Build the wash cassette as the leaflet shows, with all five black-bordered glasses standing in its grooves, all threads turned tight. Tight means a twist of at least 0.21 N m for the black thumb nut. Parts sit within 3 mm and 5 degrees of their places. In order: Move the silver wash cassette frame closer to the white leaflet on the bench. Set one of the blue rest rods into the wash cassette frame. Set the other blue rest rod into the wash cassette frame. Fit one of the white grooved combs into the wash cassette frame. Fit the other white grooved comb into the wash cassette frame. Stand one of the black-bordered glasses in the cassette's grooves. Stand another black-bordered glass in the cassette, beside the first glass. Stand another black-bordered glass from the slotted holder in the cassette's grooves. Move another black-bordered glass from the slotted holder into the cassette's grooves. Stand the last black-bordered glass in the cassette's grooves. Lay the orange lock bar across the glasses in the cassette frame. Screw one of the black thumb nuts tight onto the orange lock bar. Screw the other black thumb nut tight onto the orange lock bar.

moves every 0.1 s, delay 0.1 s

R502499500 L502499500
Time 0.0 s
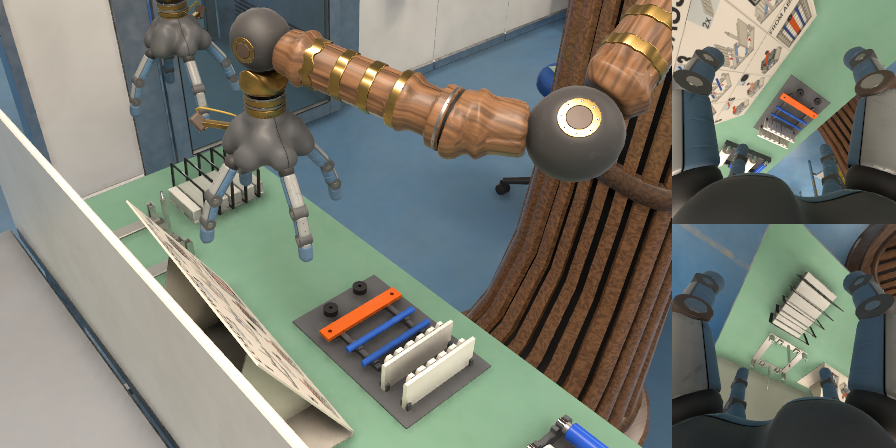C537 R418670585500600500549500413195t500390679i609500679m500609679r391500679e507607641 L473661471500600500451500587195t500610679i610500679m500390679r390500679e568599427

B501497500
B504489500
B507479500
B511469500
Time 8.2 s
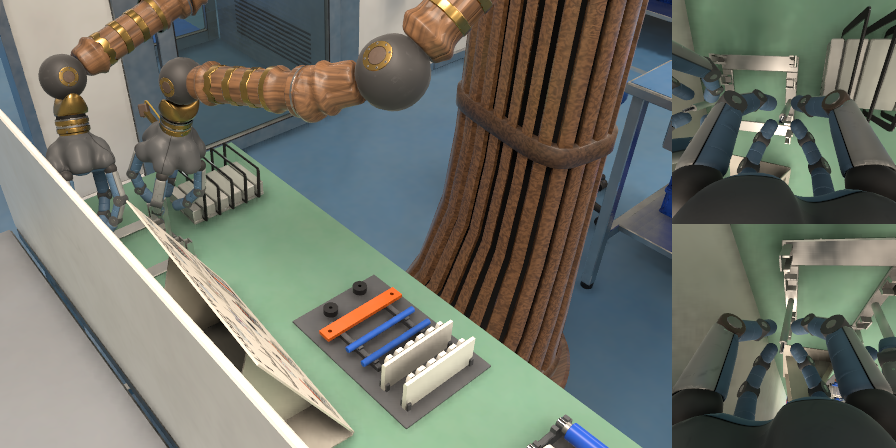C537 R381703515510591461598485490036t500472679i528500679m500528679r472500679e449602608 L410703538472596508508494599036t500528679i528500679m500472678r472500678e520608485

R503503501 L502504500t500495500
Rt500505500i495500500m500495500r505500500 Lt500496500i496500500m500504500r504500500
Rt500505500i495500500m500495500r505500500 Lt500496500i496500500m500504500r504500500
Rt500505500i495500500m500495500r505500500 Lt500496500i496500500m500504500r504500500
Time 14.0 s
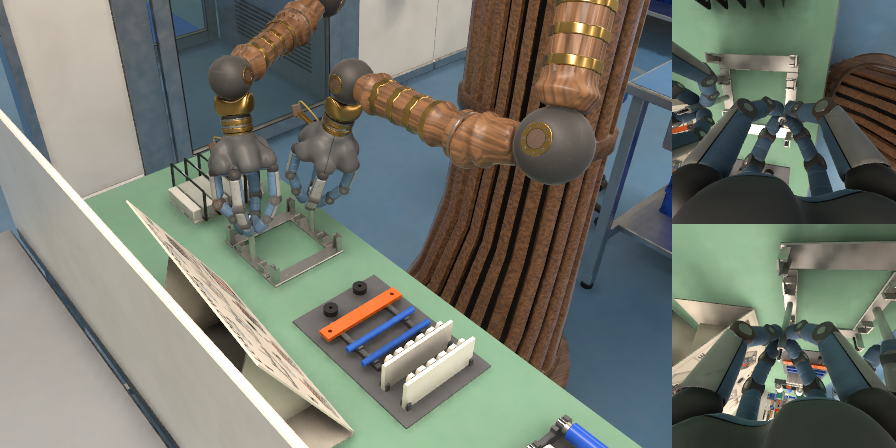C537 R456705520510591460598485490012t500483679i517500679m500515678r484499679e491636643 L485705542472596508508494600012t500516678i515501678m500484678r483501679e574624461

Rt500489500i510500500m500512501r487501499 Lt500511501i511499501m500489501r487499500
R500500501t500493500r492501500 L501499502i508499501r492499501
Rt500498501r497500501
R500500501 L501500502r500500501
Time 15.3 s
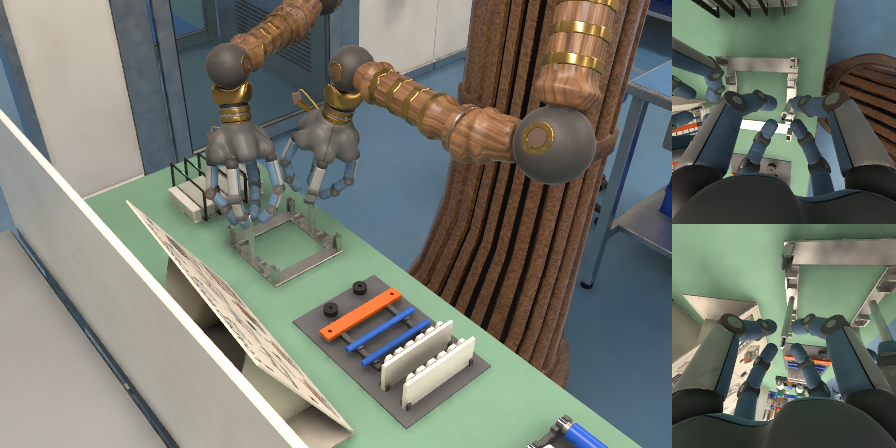C537 R455699521510591461598485490036t500472679i528500679m500528679r472500679e489635645 L485698543472596508510494599035t500527679i527500679m500472679r472500679e573622459

R487475537506510500500t500485500i516500500m500516500r484500500 L510478478498520496500
R485475543507511501500t500483499i518500500m500518500r482500500 L515489463498524495500
R484477545507512501500t500483499i519500500m500519500r481500500 L520497452498525494500
R483480546507512500500t500484500i517500500m500517500r483500500 L522500448497526494500e502449457
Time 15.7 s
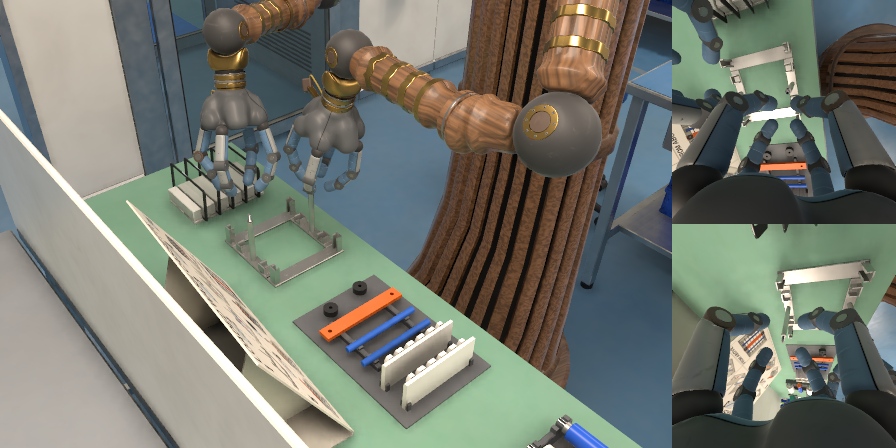C537 R450688535503594466596488475067t500456679i542500679m500543679r457500679e491634653 L489689533480597512536496593034t500527679i527500679m500473679r473500679e570610445

R483485548508512499500 L522500448497526495500e500448462
R482491550508512499500 L521500449497525495500e501450467
R481495551508512499500 L521501449496525495500e500452473
R481498551508512498500 L521503449495526496500e498454478
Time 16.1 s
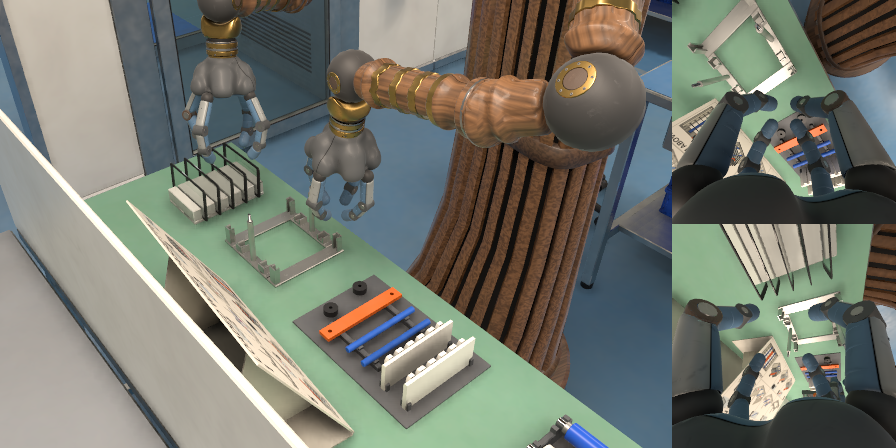C537 R442681556498597476590491456098t500441679i559500679m500559679r441500679e492632663 L499689511492599514568496573033t500526679i526500679m500473679r473500679e572588429

R482499551507512498500 L521509451495527496500e497460483
R482500551507511498500 L520517454495527496500e494470489
R481500551507511498500 L518524458494526497500e492478493
R481500550507512498500 L517531462494526499500e490490499
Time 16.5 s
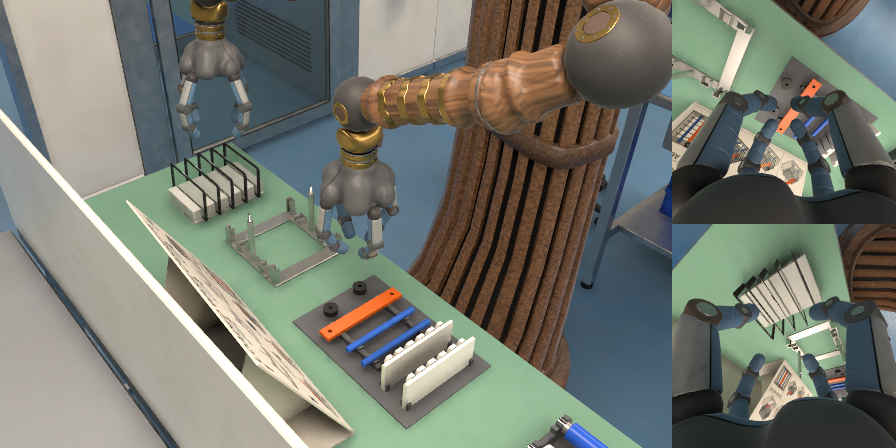C537 R433681578497599486580494440099t500441679i559500679m500559679r441500679e495629672 L508693490501600508591496540033t500526679i526500679m500473679r473500679e572571421

R482499549507512498500 L515535465494525499500e505509502
R483499546507511498500 L515535468495523499500e522528506
R487499538506509498500e487484518 L513529474495519499500e527531507
R491499527504506499500e485482518 L510520482496513500500e517521506
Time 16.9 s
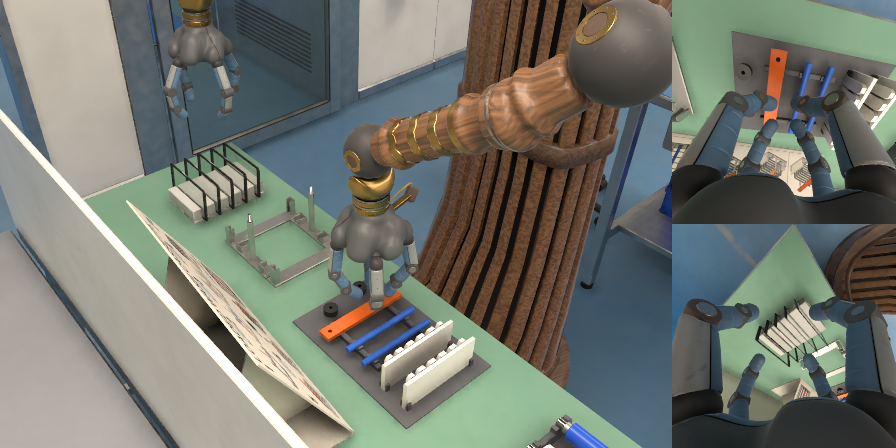C537 R424681600499600496568498427099t500441679i559500679m500559679r441500679e495626679 L514708473504600499600496504033t500526679i526500679m500473679r473500679e575574421

R495500516502503499500e490490509 L506511491498508500500e505509503
R498500507 L502504498499503500500
L500500500
hold
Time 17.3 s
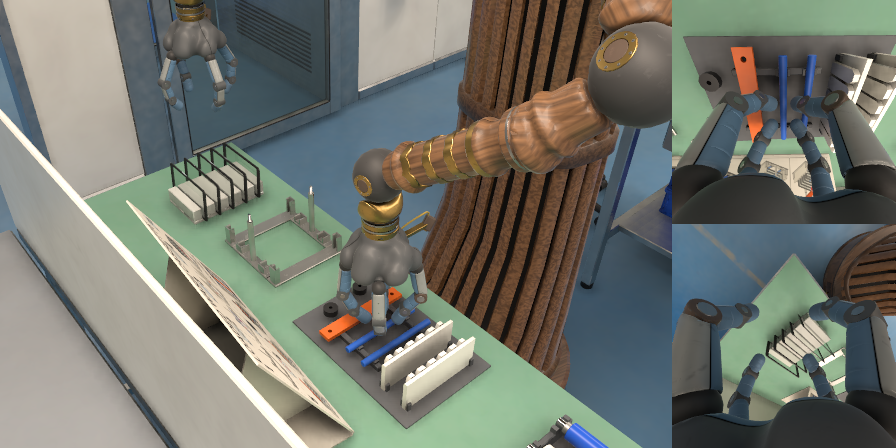C537 R422681608500600500564500423099t500441679i559500679m500559679r441500679e492621684 L517714468504600495599495490033t500526679i526500679m500473679r473500679e580579423

hold
hold
hold
R502499500
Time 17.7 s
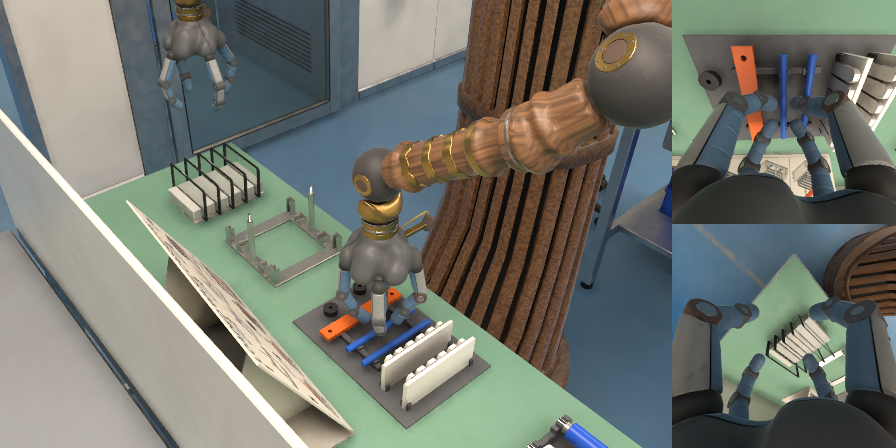C537 R422681608500600500564500423099t500441679i559500679m500559679r441500679e492621684 L517714468504600495599495490033t500526679i526500679m500473679r473500679e580579423

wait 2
R501499500
hold
L501501501
L502506501e507512505
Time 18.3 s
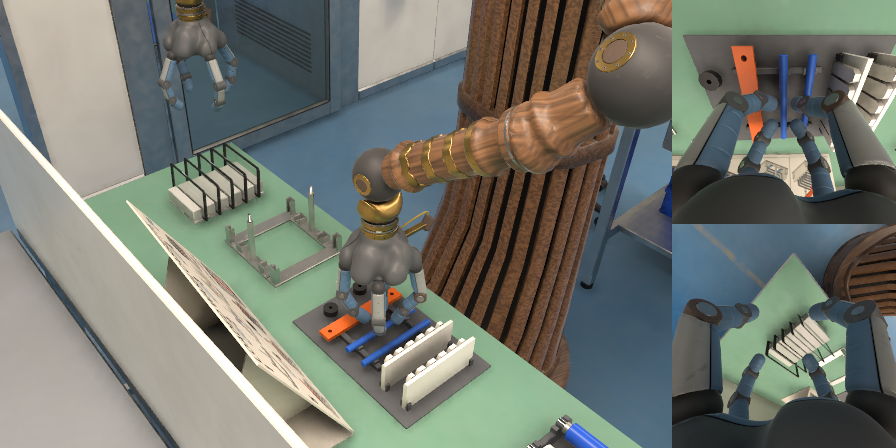C537 R422681608500600500564500423099t500441679i559500679m500559679r441500679e492621684 L517714468504600495599495490033t500526679i526500679m500473679r473500679e580579423

L502511501e514522509
L502514500e511519508
L502513500t500497500i497500500m500503500r503500500e501512506
L501509500t500492500i492500500m500509500r509500500
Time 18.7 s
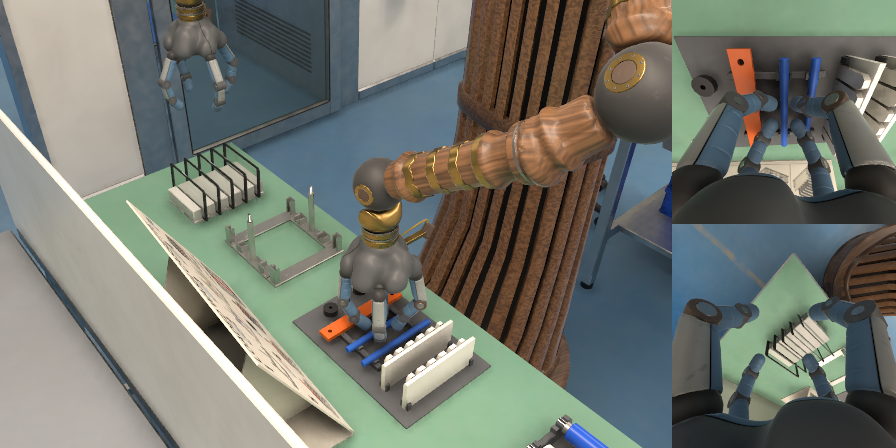C537 R422681608500600500564500423099t500441679i559500679m500559679r441500679e492621684 L517719468504600495599495490033t500526679i526500679m500473679r473500679e584586425

L501504500t500498499i498500499m500503499r503500499
Lt500494497i490500495m500510495r510500495
Lt500499500i496500500m500504500r504500500
Lt500502501i501500501m500498501r498500501
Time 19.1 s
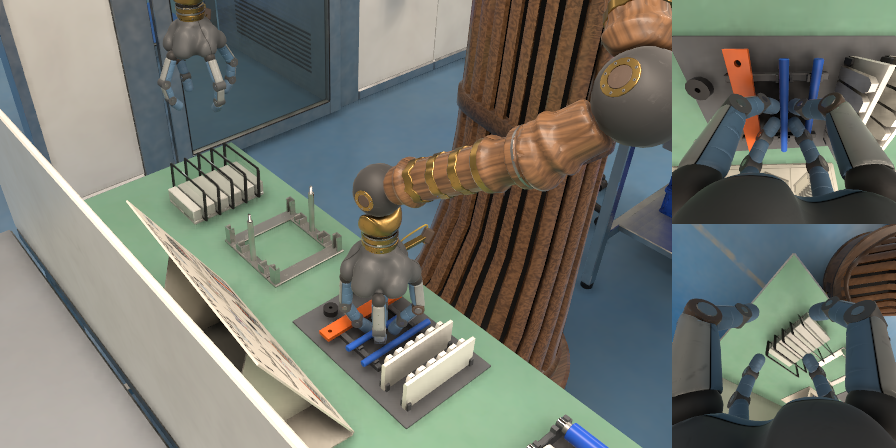C537 R422681608500600500564500423099t500441679i559500679m500559679r441500679e492621684 L517721468504600495599495490021t500521678i520500677m500480677r480500677e584587426

Lt500498498i497501498m499505497r504499497
L501500500t500491495i489501493m499513492r513499492
Lt500488493i483500489m500518489r518499489
Li484500491m500516491r516499491
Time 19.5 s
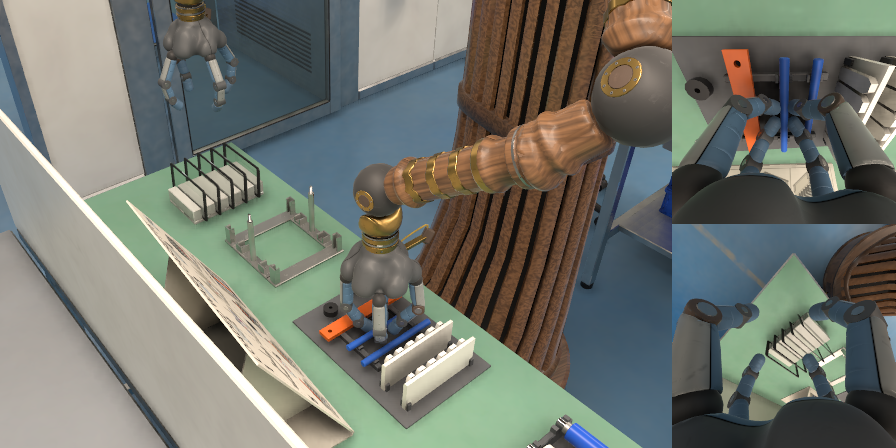C537 R422681608500600500564500423099t500441679i559500679m500559679r441500679e492621684 L517721468504600495599495490018t500519677i519499677m501482677r482501677e584587426

Lt500491495i486502492m498514492r514498492
L501498501r513497493
L500492502i487504493
L497484505
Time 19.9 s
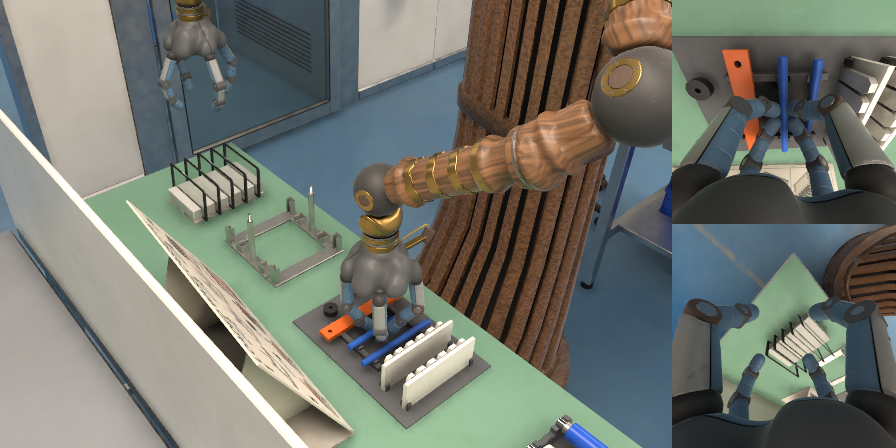C537 R422681608500600500564500423099t500441679i559500679m500559679r441500679e492621684 L517721468504600495599495490015t500518676i517498675m502483676r483502676e584587426

L491475514501500501500
L484467522
L481463526501500501500e482491498
L479462529502500501500i487505493m496513493r513496493e479491499
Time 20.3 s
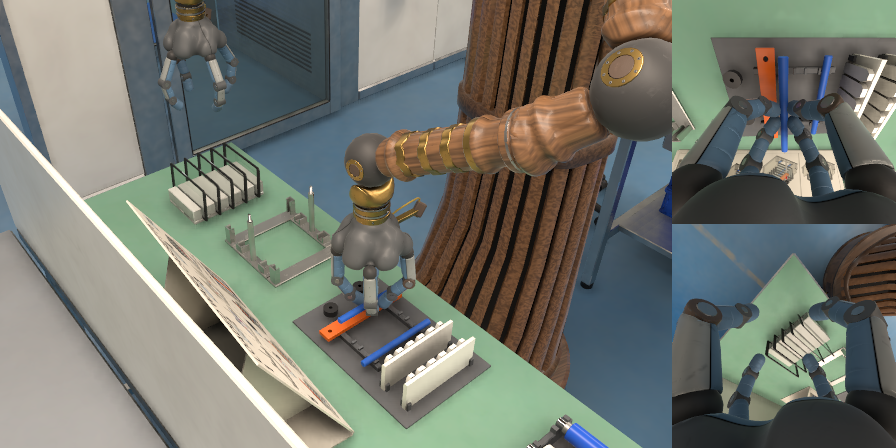C537 R422681608500600500564500423099t500441679i559500679m500559679r441500679e492621684 L512709475503600496599497490015t500519676i517498676m502483676r483502676e582584425

L477463532502500501500e478495501
L476467534502500501500e474499505
L474474537502500501500e470503509
L471481539502500502500e466507513
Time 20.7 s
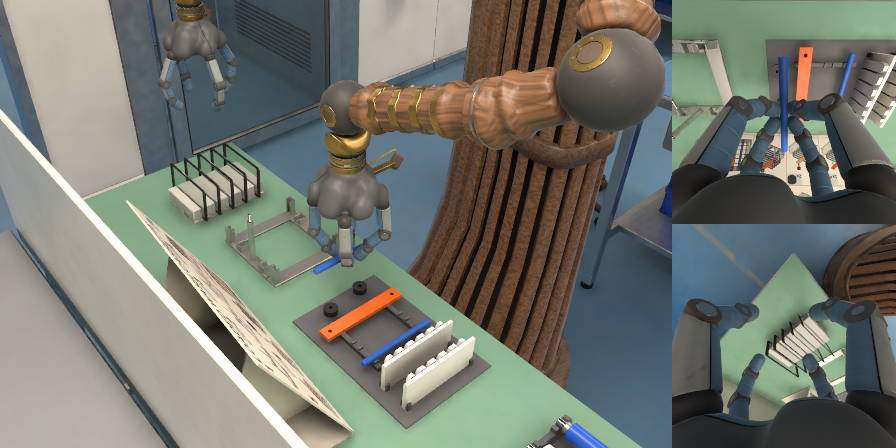C537 R422681608500600500564500423099t500441679i559500679m500559679r441500679e492621684 L501694489502600499600498490015t500519676i517498676m502483676r483502676e573582425

L470490542i487506493m495513493r513495493
L470496543501500502500
L469499543502501502500
L469499542502500502500e464513526
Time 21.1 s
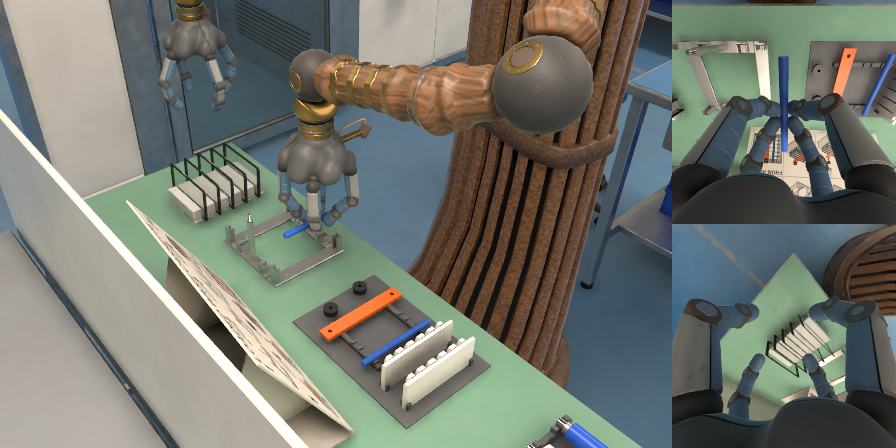C537 R422681608500600500564500423099t500441679i559500679m500559679r441500679e492621684 L487690508499600501600501490015t500519676i517499676m502483676r483502676e557587433

L469499543502500502500e464511527
L470500542502500502500i487507492m494513492r513494492e466511529
L471505542502500503500e469513531
L472511539502500503500e472513531
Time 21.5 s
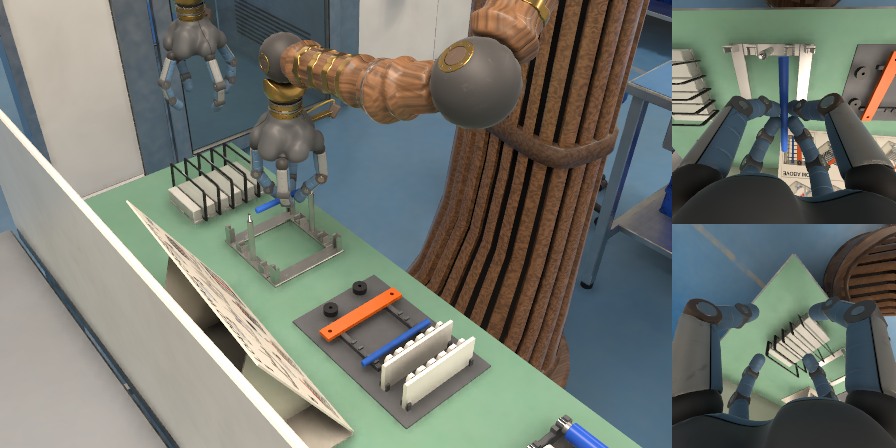C537 R422681608500600500564500423099t500441679i559500679m500559679r441500679e492621684 L473690526498600503599502490015t500519676i517499676m502483676r483502676e541592445

L478526530502501503500e482517529
L485539520503501503500e493520525
L494546510503500503500e502521520
L500545502t501490495i487508493r513493493e506519515
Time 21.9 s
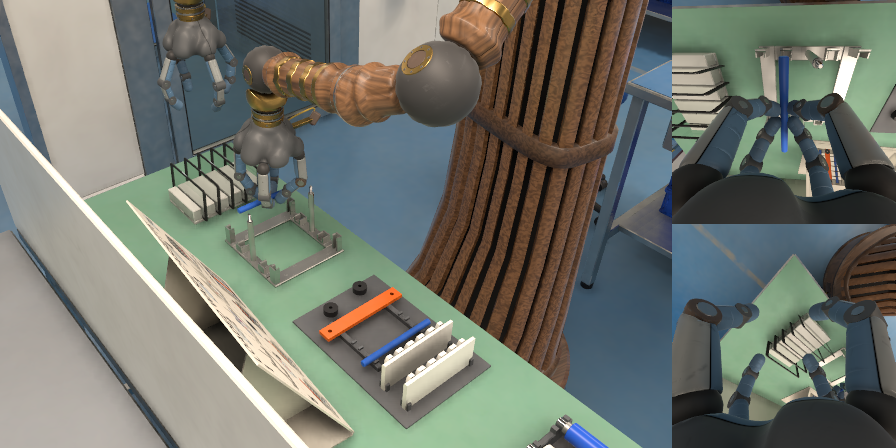C537 R422681608500600500564500423099t500441679i559500679m500559679r441500679e492621684 L464704539496600506599505490015t500519676i517499676m502484676r483502676e532599458

L502535498501500502500
L502522498501500502500
L501510498
L501503498t501490494i487508492m493512493r513492492
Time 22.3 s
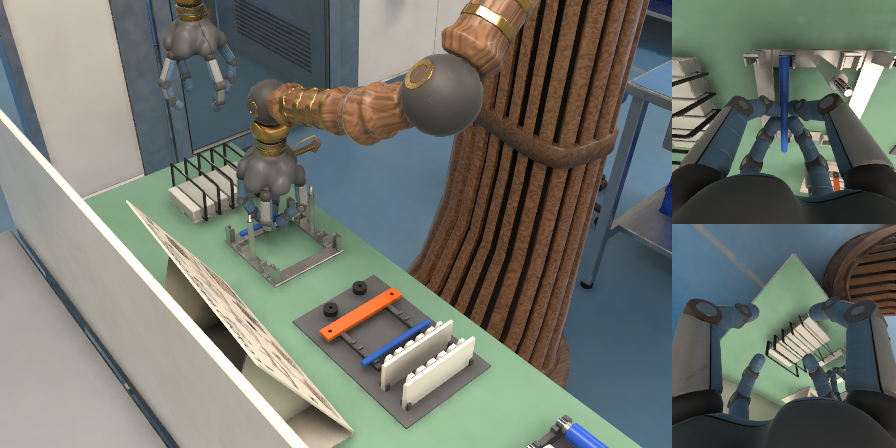C537 R422681608500600500564500423099t500441679i559500679m500559679r441500679e492621684 L464717539494600508599507490015t500519677i517499676m502484676r483502676e534606463

hold
hold
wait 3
L502499499
Lt501490494i487509492m492513492
